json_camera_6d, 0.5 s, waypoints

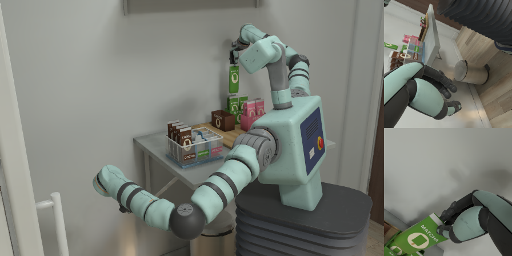R 214 -321 2022, -1 92 39, -40 -36 84, 0, tips 13 33 104, 20 45 105, 6 45 105. L -194 265 1312, -18 78 59, -70 33 -64, 13, tips 12 -27 104, 21 -53 105, 5 -52 105. Base. Camera 701, -2 -94 -33
{"right": {"position": [0.214, -0.321, 2.022], "rotation": [-0.915, 0.153, -0.373, -0.403, -0.363, 0.840], "gripper": 0.000, "thumb": [0.013, 0.033, 0.104], "index": [0.020, 0.045, 0.105], "middle": [0.006, 0.045, 0.105]}, "left": {"position": [-0.194, 0.265, 1.312], "rotation": [0.694, 0.527, -0.490, -0.698, 0.326, -0.637], "gripper": 0.013, "thumb": [0.012, -0.027, 0.104], "index": [0.021, -0.053, 0.105], "middle": [0.005, -0.052, 0.105]}, "base": [0.000, 0.000, 0.000]}

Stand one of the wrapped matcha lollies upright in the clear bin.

{"right": {"position": [0.109, -0.267, 1.875], "rotation": [-0.897, 0.162, -0.412, -0.443, -0.349, 0.826], "gripper": 0.001, "thumb": [0.014, 0.047, 0.099], "index": [0.018, 0.039, 0.103], "middle": [0.005, 0.039, 0.102]}, "left": {"position": [-0.194, 0.266, 1.312], "rotation": [0.695, 0.527, -0.490, -0.698, 0.328, -0.637], "gripper": 0.014, "thumb": [0.012, -0.027, 0.104], "index": [0.021, -0.053, 0.105], "middle": [0.005, -0.053, 0.105]}, "base": [0.000, 0.000, 0.000]}
